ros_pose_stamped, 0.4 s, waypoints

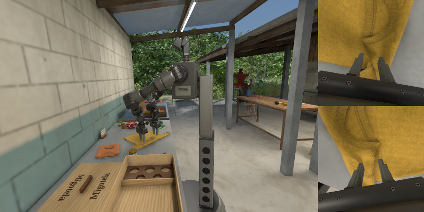R 378 -46 43, 0 -1 -100, 91 -42 0, 36. L 441 124 42, 0 0 -100, -91 43 0, 36. Base. Camera -178 1273 602, 35 -92 -19, -94 -35 -5
right_pose: {position: {x: 0.3781, y: -0.0462, z: 0.0427}, orientation: {x: 0.844, y: 0.537, z: -0.003, w: 0.002}}
right_gripper: {position: 0.0356}
left_pose: {position: {x: 0.4406, y: 0.1236, z: 0.0422}, orientation: {x: 0.536, y: -0.844, z: 0.001, w: 0.002}}
left_gripper: {position: 0.0357}
base: {forward: 0.0000, left: 0.0000, turn_left: 0.000}

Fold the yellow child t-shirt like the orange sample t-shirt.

right_pose: {position: {x: 0.3778, y: -0.0461, z: 0.0187}, orientation: {x: 0.843, y: 0.537, z: -0.003, w: 0.002}}
left_pose: {position: {x: 0.4406, y: 0.1237, z: 0.0187}, orientation: {x: 0.534, y: -0.846, z: 0.001, w: 0.001}}
